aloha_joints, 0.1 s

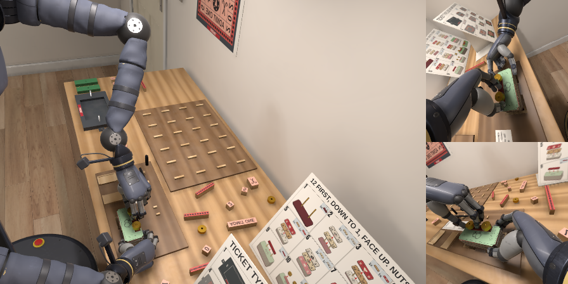R joints 29 14 -41 43 106 -58 -39, 488 -27 38, -48 67 -57, 82 58 0, 45, tips 15 15 124, 23 76 125, 7 75 125, -10 43 56, -22 42 51. L joints 80 20 -137 99 5 -34 103, 456 40 74, 0 -1 -100, -77 63 -1, 31, tips 15 -24 124, 24 -69 125, 7 -70 125, -10 -39 63, -22 -39 58. Torso joints 850. Base. Camera 730 -554 882, -8 77 -64, 98 18 10
[1.393, 0.356, -2.394, 1.721, 0.094, -0.592, 1.799, 0.32, 0.015, -0.024, 0.124, 0.024, -0.069, 0.125, 0.007, -0.070, 0.125, -0.010, -0.039, 0.063, -0.022, -0.039, 0.058, 0.509, 0.246, -0.717, 0.758, 1.852, -1.005, -0.681, 0.47, 0.015, 0.015, 0.124, 0.023, 0.076, 0.125, 0.007, 0.075, 0.125, -0.010, 0.043, 0.056, -0.022, 0.042, 0.051, 0.850, 0.000, 0.000, 0.000]

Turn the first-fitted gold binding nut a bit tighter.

[1.217, 0.387, -2.164, 1.754, 0.233, -0.993, 1.830, 0.32, 0.015, -0.024, 0.124, 0.024, -0.070, 0.125, 0.007, -0.070, 0.126, -0.010, -0.039, 0.065, -0.022, -0.039, 0.060, 0.508, 0.249, -0.716, 0.762, 1.853, -1.006, -0.681, 0.32, 0.019, 0.042, 0.118, 0.022, 0.063, 0.123, 0.007, 0.062, 0.120, -0.010, 0.043, 0.055, -0.022, 0.042, 0.051, 0.850, 0.000, 0.000, 0.000]
